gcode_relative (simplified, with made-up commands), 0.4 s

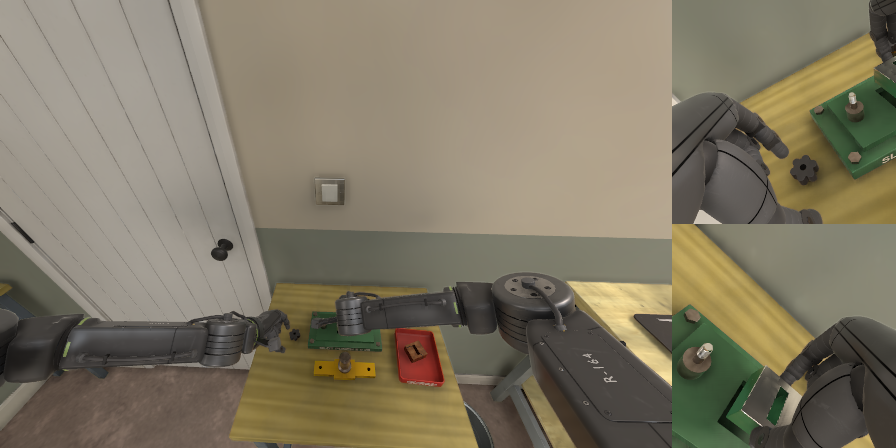R 518 -6 64, 0 0 -100, 100 1 0, 22, tips 13 16 104, 12 62 105, 6 38 53, -8 34 48, -17 33 44. L 447 144 96, 0 -31 -95, -100 1 0, 30, tips 13 -10 104, 13 -68 105, 6 -37 63, -8 -34 55, -18 -33 50. Base. Camera 142 4 673, 81 3 -59, 4 -100 0

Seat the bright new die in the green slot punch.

T1 G91 G1 X0.4 Y-0.3 Z-0.5 A0.0 B0.0 C0.0 S6.0
T2 G91 G1 X0.0 Y0.0 Z0.0 A0.0 B0.0 C0.0 S29.7
